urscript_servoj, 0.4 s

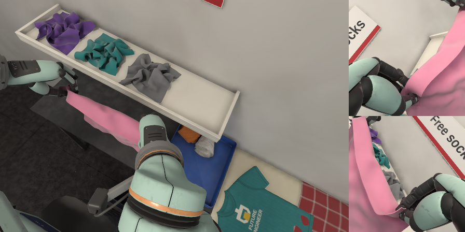R joints 135 71 -52 87 146 -118 69, 406 -154 1413, 18 11 -98, 84 51 21, 0, tips 10 41 101, 17 43 104, 2 48 105. L joints 148 59 -70 84 140 -106 76, 408 50 1414, 19 -10 -98, -88 43 -21, 0, tips 14 -38 102, 20 -48 105, 3 -45 103. Torso joints 215. Base. Camera 292 -223 1776, 45 12 -89, 46 -88 12
servoj([2.3480, 1.2420, -0.9138, 1.5212, 2.5537, -2.0542, 1.2068]) # right
rq_move(255) # right
set_thumb([0.010, 0.041, 0.101]) # right
set_index([0.017, 0.043, 0.104]) # right
set_middle([0.002, 0.048, 0.105]) # right
servoj([2.5844, 1.0379, -1.2149, 1.4736, 2.4513, -1.8555, 1.3255]) # left
rq_move(255) # left
set_thumb([0.014, -0.038, 0.102]) # left
set_index([0.020, -0.048, 0.105]) # left
set_middle([0.003, -0.045, 0.103]) # left
set_torso([0.215])
set_base([0.000, 0.000, 0.0000])

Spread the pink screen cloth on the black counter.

set_thumb([0.016, 0.060, 0.090]) # right
set_index([0.016, 0.026, 0.095]) # right
set_middle([0.003, 0.038, 0.100]) # right
set_thumb([0.016, -0.060, 0.090]) # left
set_index([0.016, -0.029, 0.096]) # left
set_middle([0.004, -0.040, 0.100]) # left
set_base([0.000, 0.000, 0.0002])
